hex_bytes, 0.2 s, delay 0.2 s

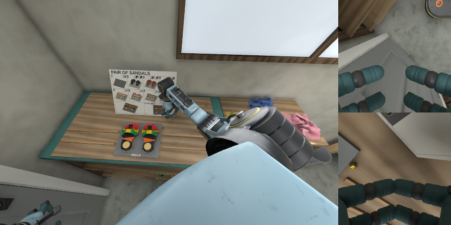R 17 628 448, 15 98 -15, 73 -1 68, 0, tips 19 -6 107, 19 5 106, -19 6 108, -19 -5 109. L -428 604 -54, -11 98 13, 63 17 -76, 22, tips 19 19 109, 19 -19 109, -19 -19 109, -19 19 109. Base. Head -40 53. Camera 1565, 0 80 60, 100 0 0

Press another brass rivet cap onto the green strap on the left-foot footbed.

8657287E97DC808785FF78007FA80880081480F8008128108007F08107FA800802800800800CF1800800800800800800800800800800800800800800800800800
